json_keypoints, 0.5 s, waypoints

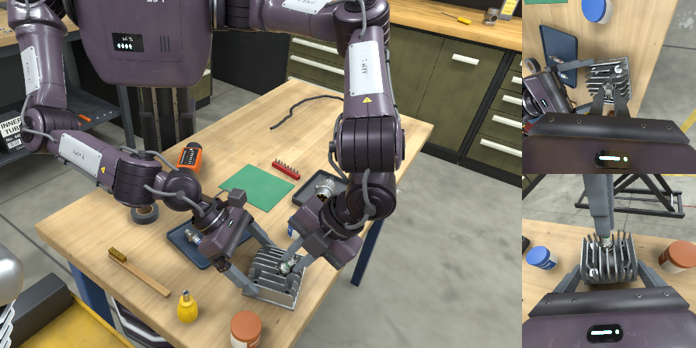R 524 248 33, 28 69 -67, 93 -38 0, 99. L 548 304 77, -16 -39 -91, 58 70 -41, 17. Base. Camera 968 176 588, -79 10 -60, 8 99 7
{"right": {"points": [490.8, 166.1, 113.2, 469.0, 270.9, 32.8, 579.0, 226.0, 32.3]}, "left": {"points": [567.0, 350.9, 186.0, 558.3, 316.7, 69.8, 537.0, 290.8, 84.8]}, "base": [0.0, 0.0, 0.000]}

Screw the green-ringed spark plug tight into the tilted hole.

{"right": {"points": [490.9, 166.3, 113.3, 473.7, 269.2, 32.7, 574.5, 227.9, 32.2]}, "left": {"points": [566.3, 351.3, 185.2, 539.6, 319.5, 71.1, 554.9, 288.0, 82.2]}, "base": [0.0, -0.1, 0.000]}
